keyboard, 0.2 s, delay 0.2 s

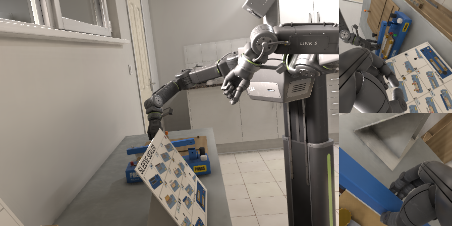R -91 394 1372, 0 100 0, -2 0 -100, 20, tips 12 21 104, 21 53 105, 5 54 105, -9 35 47, -18 35 43. L 162 167 919, -53 82 -22, 9 -21 -97, 0, tips 15 -31 91, 16 -48 92, 6 -37 62, -8 -34 56, -18 -33 50. Base. Camera 535, -2 18 98, 99 13 0

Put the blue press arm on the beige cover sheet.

R> f1 x15
